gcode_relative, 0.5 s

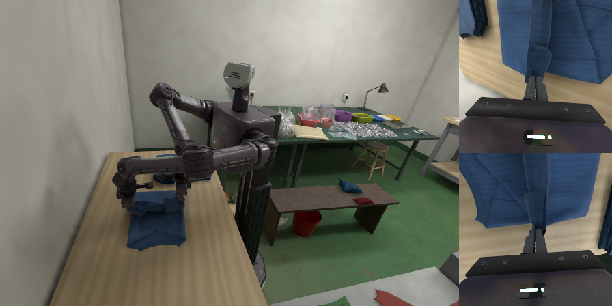R 336 6 131, -5 -15 -99, -29 -94 16, 2. L 545 -51 130, -13 -45 -89, 26 85 -46, 2. Base. Camera 637 849 852, -48 -74 -46, -86 50 9

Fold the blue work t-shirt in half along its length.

T1 G91 G1 X16.1 Y54.9 Z-55.4 A1.4 B-0.4 C0.2 S0.0
T2 G91 G1 X16.4 Y55.4 Z-55.8 A-1.0 B0.4 C-0.1 S2.6
